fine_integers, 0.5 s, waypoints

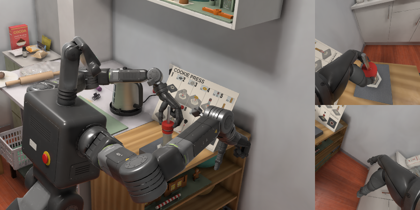R 370 -468 330, 0 0 -100, 100 0 0, 96, tips 15 -12 123, 23 106 124, 6 106 125, -10 40 66, -21 39 60. L 549 14 173, -35 -20 -92, -51 86 1, 47, tips 15 -15 124, 24 -77 126, 6 -77 125, -10 -42 56, -22 -41 51. Base. Camera -555 -1137 1114, 59 66 -47, 76 -65 4
37023,-46759,32975,-22187,-22206,4,9600,1505,-1229,12299,2326,10553,12429,614,10630,12534,-974,3987,6626,-2148,3902,5990,54910,1431,17274,7190,-26420,1405,4686,1527,-1500,12423,2445,-7650,12555,648,-7721,12496,-1001,-4192,5617,-2169,-4148,5127,0,0,0

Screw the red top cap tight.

37013,-46800,32977,-22185,-22201,-9,9600,1492,-1200,12307,2262,10562,12425,543,10631,12533,-979,3989,6608,-2131,3903,5986,54780,1325,17232,1374,-27202,220,3226,1794,-4341,11739,2213,-5920,12223,634,-6386,12162,-1048,-4144,5667,-2104,-4061,5195,-9,14,2
